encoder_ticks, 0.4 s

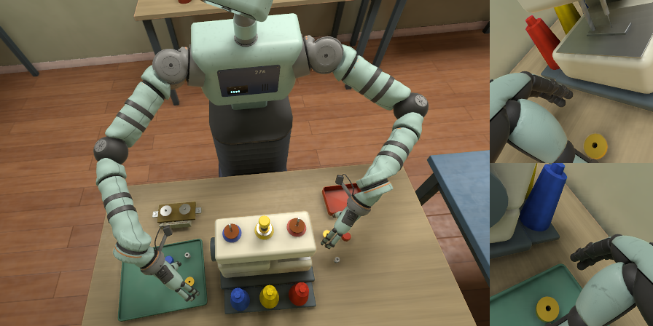R joints 64 54 -51 68 109 -58 6, 643 -233 66, -13 21 -97, 87 50 -1, 81, tips 13 -10 103, 20 90 104, 6 89 105. L joints 50 65 -47 101 91 -53 29, 535 206 62, -13 -22 -97, -86 50 0, 81, tips 13 11 103, 20 -89 104, 5 -90 105. Torso joints 186. Base. Camera 817 -31 903, -55 -1 -83, 7 100 -6
2777,2658,1467,2820,3287,1384,2118,81,13,-10,103,20,90,104,6,89,105,2618,2792,1509,3202,3086,1443,2377,81,13,11,103,20,-89,104,5,-90,105,186,0,0,2048

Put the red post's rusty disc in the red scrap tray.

2781,2699,1450,2878,3285,1392,2151,66,13,5,104,20,77,105,5,80,105,2637,2811,1513,3231,3083,1423,2411,67,13,-3,104,20,-76,105,5,-80,105,187,0,0,2048
